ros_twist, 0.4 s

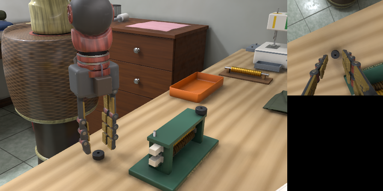R 623 -277 49, -1 0 -100, 25 97 -1, 41. Camera 1055 -620 383, -61 70 -38, 75 66 1

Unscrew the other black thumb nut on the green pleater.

twist: {linear: {x: 0.063, y: 0.092, z: 0.175}, angular: {x: -0.01, y: -0.02, z: -1.95}}
gripper: {position: 0.041}
